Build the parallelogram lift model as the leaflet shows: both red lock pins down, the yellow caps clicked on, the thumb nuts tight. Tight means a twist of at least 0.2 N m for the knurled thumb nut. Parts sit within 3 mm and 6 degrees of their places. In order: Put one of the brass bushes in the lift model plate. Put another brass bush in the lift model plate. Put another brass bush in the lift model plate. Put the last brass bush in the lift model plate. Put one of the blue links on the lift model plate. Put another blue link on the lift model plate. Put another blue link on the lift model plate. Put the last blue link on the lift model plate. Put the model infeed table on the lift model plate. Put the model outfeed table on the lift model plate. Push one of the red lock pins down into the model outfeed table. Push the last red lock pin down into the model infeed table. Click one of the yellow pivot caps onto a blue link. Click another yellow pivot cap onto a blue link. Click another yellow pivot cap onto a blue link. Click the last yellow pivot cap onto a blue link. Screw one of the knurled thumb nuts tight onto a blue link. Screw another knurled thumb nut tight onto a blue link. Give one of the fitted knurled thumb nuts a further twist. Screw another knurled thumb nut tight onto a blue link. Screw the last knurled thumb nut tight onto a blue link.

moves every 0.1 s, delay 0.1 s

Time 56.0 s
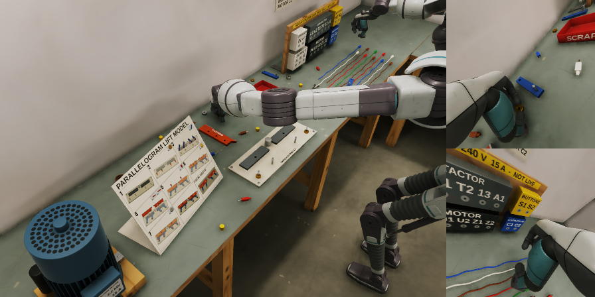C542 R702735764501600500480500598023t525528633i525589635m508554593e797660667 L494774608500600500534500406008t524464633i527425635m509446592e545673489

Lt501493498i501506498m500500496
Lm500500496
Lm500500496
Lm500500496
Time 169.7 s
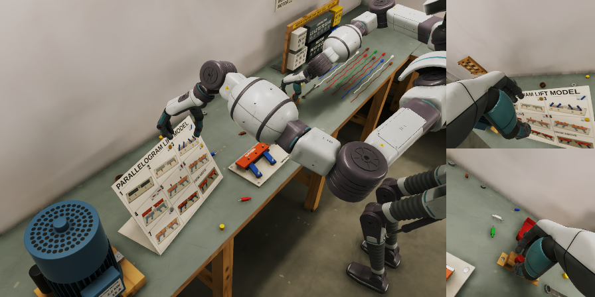C542 R583759630500600501424499565023t522537654i534580655m509580655e691670680 L467688474500600499600500501064t521484653i534400655m509399654e579658400

Rt500505500i500495500m500495500
Rt500501500i500494500m500495500
Ri500494500m500495500
Ri500494500m500499500
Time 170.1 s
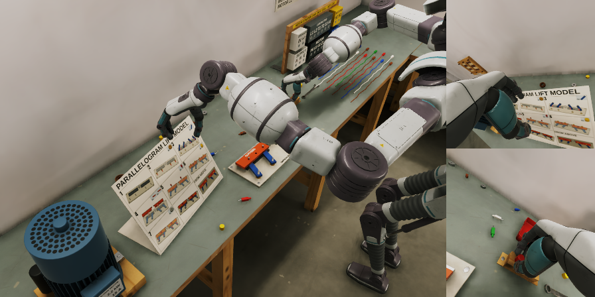C542 R583759630500600501424499565013t522541654i534574655m509574655e691670680 L467688474500600499600500501064t521484653i534400655m509399654e579658400

Rt500507498i500499499m500499499
Rt501515496i499497498m500497498
Rt501517496i499497498m500495498
Rt502514496i499495498m500494497
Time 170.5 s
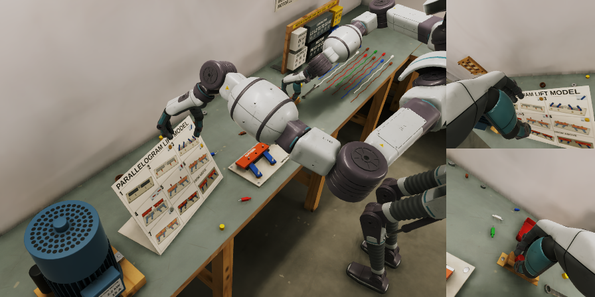C542 R583759630500600501424499565011t521542653i534572655m509573655e691670680 L467688474500600499600500501064t521484653i534400655m509399654e579658400

Ri499494498
Rm499493497 L500500500
Rt501513496i498493498
Rt501515496
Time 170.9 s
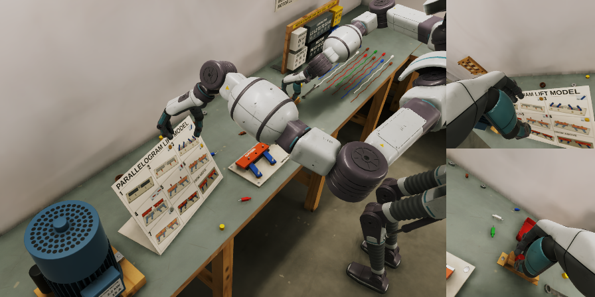C542 R583759630500600501424499565009t522543653i534572655m509573654e692670680 L468688474500600499600500501064t521484653i534400655m509399654e579658400

R500495500t502517494i498492497m500492496
R500487500t502517495m500492497
R499477499
R498469497500499500500e499479501
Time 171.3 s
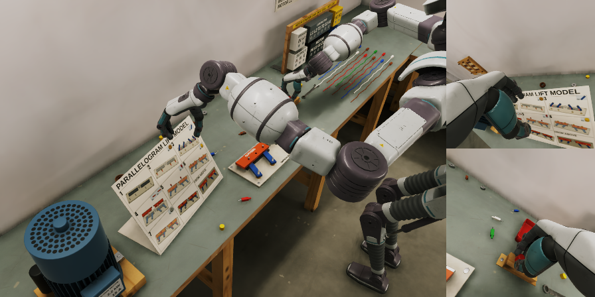C542 R583756630500600501424499565009t521543653i534572655m509573654e692669680 L467688474500600499600500501064t521484653i534400655m509399654e579658400

R493467487500498500500
R487473472500497499500
R480482458500496499500
R474489450500496500500
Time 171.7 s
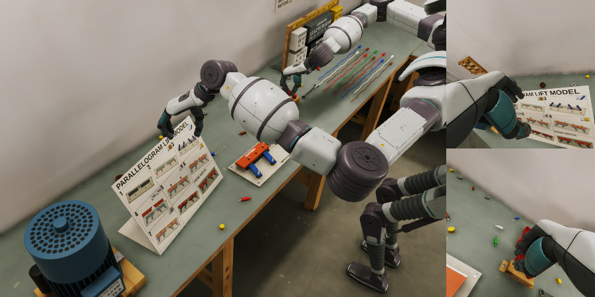C542 R579744622500600501422499563009t521543653i534572655m509573655e688662679 L468688474500600499600500501064t521484653i534400655m509399654e579658400

R472495445500496500500
R473499443500495500500
R473499444500495500500e451501469
R474500444500495500500
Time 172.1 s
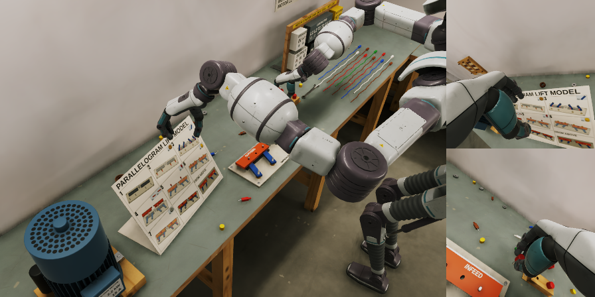C542 R568741599500600501418500558009t522543653i534572655m509573655e668663670 L467688474500600499600500501064t521484653i534400655m509399654e579658400

R473500444500496501500
R473500444500496501500
R473500444500495501500
R473500444500495500500
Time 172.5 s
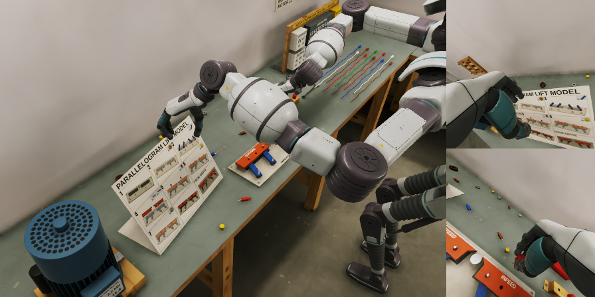C542 R556741576500600501415499553009t522543653i534572655m509573655e649664655 L467688474500600499600500501064t521484653i534400655m509399654e579659400

R473500444500495500500
R473500444500496501500
R474501444500496501500e471516456
R474502445500495501500e477538456
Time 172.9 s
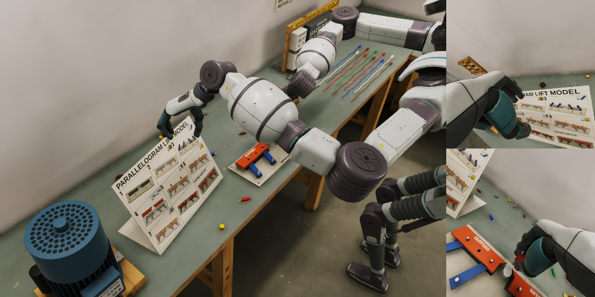C542 R545741552500600501412500547009t522543653i534572655m509573655e633665637 L467688474500600499600500501064t521484653i534400655m509399654e579659400

R476505451e482543458
R481508460e485529463
R486508473e490515474
R493509485m499491496e497515486
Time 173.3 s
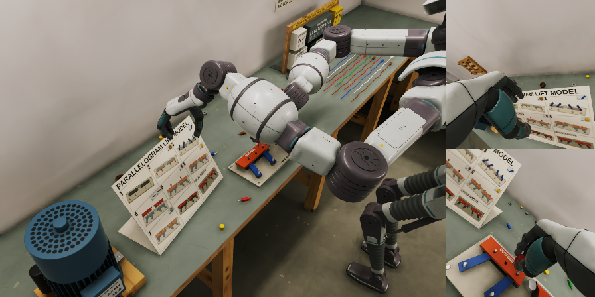C542 R536744533501600501410500544009t522543653i534572655m509573655e624679619 L467688474500600499600500501064t521484653i534400655m509399654e579658400

R497509495e502517495
R500507500e504517499
R500504501500500501500e503513500
hold
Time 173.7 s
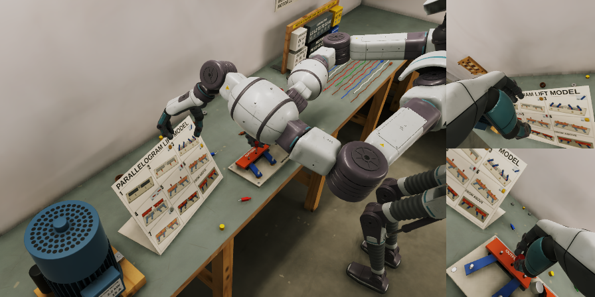C542 R535747531500600501410500544009t521543653i534572654m508573654e624685615 L468688474500600499600500501064t521484653i534400655m509399654e579658400

hold
hold
hold
hold
R501504500501500502500
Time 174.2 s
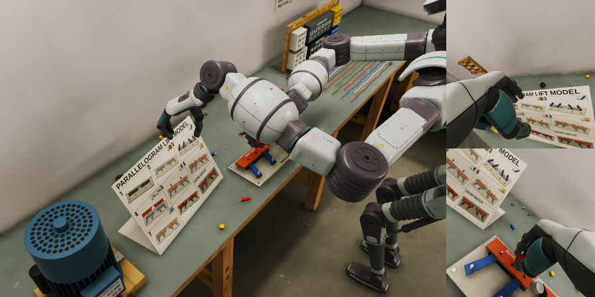C542 R535747531500600501410499544009t521543653i534572654m508573654e624686615 L468688474500600499600500501064t521484653i534400655m509399654e579658400

R501507500502500503500
R501508500
R501506500
R500508500
